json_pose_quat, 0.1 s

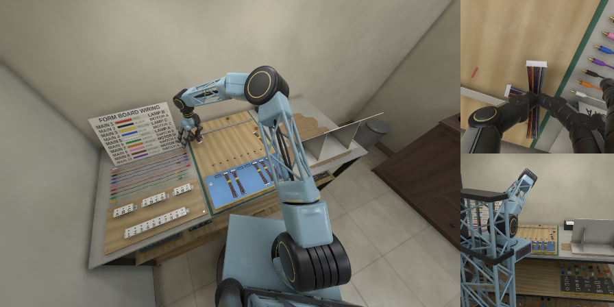R 675 526 79, 2 -1 -100, -72 69 -2, 0, tips 0 -12 176, 30 99 175, 0 8 178, -30 99 175. Base. Head 7 54. Camera 13 212 827, 59 7 -81, 12 -99 0
{"arm": {"position": [0.675, 0.526, 0.079], "rotation": [0.008, -0.394, 0.919, -0.007], "gripper": 0.000, "thumb": [0.000, -0.012, 0.176], "index": [0.030, 0.099, 0.175], "middle": [0.000, 0.008, 0.178], "ring": [-0.030, 0.099, 0.175]}, "base": [0.000, 0.000, 0.000], "head": [0.118, 0.938]}

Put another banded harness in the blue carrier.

{"arm": {"position": [0.642, 0.502, 0.079], "rotation": [0.002, -0.229, 0.973, -0.007], "thumb": [0.000, 0.000, 0.171], "middle": [0.000, -0.009, 0.169]}}
